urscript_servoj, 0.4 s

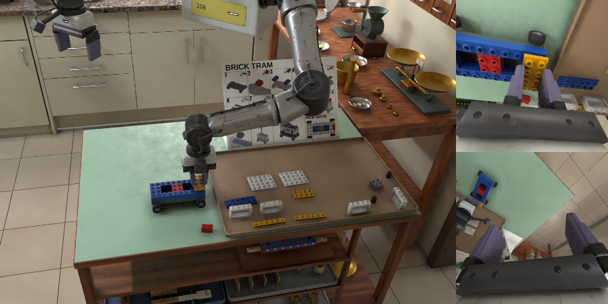R joints 99 28 -88 82 97 -98 54, 593 -139 437, 0 0 -100, 0 -100 0, 94. L joints 59 35 -85 88 65 -76 -85, 523 185 78, 0 0 -100, -64 77 0, 24. Torso joints 469. Base. Camera 1385 711 958, -71 -36 -61, -47 88 4
servoj([1.7334, 0.4909, -1.5353, 1.4296, 1.6973, -1.7018, 0.9498]) # right
rq_move(0) # right
servoj([1.0300, 0.6121, -1.4876, 1.5344, 1.1292, -1.3282, -1.4909]) # left
rq_move(189) # left
set_torso([0.469])
set_base([0.000, 0.000, 0.0000])

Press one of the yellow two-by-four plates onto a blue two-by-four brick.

servoj([1.0248, 0.6086, -1.4892, 1.5260, 1.1253, -1.3216, -1.4934]) # left
rq_move(251) # left
set_base([0.000, 0.000, 0.0001])
